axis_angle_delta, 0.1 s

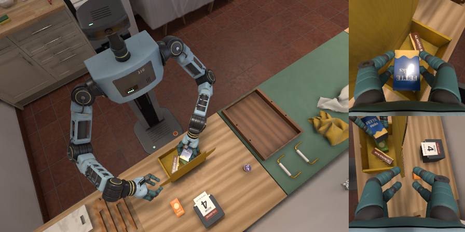R 553 -183 230, 26 55 -79, 97 -15 21, 23, tips 19 -20 131, 19 20 131, -19 20 131, -19 -20 131. L 489 27 136, 30 -52 -80, -86 -50 0, 47, tips 19 32 131, 19 -32 131, -19 -34 131, -19 33 131. Base. Camera 671 -71 1104, -39 16 -91, 54 84 -8

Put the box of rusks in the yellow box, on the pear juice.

right position: 0.0 0.0 0.0; thumb: 0.0 0.0 0.0; index: 0.0 0.0 0.0; middle: 0.0 0.0 0.0; ring: 0.0 0.0 0.0
left position: 0.0 0.0 -2.6; gripper: 4.8; thumb: 0.0 0.0 0.0; index: 0.0 0.0 0.0; middle: 0.0 1.4 -0.2; ring: 0.0 -1.3 -0.2
base: 0.0 0.0 0.0
